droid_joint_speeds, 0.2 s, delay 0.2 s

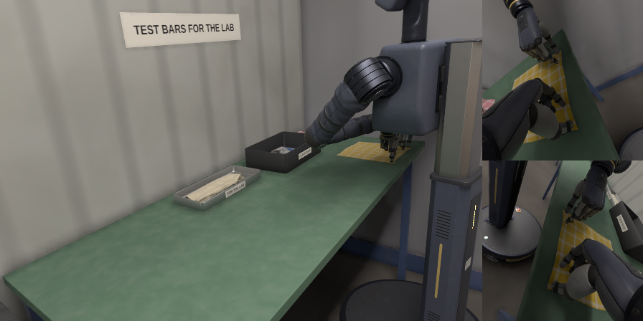R joints 51 99 -95 108 132 -49 -111, 255 -420 15, 0 0 -100, 5 100 0, 16, tips 15 25 125, 15 69 125, 6 44 74, -10 40 66, -21 39 60. L joints 49 -9 -101 103 23 -70 49, 222 -236 15, 0 0 -100, -37 93 0, 15, tips 15 -26 124, 15 -70 126, 6 -43 74, -10 -40 66, -21 -39 59. Torso joints 724. Base. Camera -492 1146 530, 75 -58 -31, -63 -77 -9

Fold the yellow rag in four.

[0.00, 0.00, 0.00, 0.00, 0.00, 0.00, 0.00, 0.92, -0.001, 0.012, 0.000, -0.001, 0.015, 0.002, 0.000, 0.000, 0.000, 0.000, 0.000, 0.000, 0.000, 0.000, 0.000, 0.00, 0.00, 0.00, 0.00, 0.00, 0.00, 0.00, 1.00, 0.001, -0.011, 0.000, 0.000, 0.013, 0.002, 0.000, 0.000, 0.000, 0.000, 0.000, 0.000, 0.000, 0.000, 0.000, 0.000, 0.000, 0.000, 0.00]
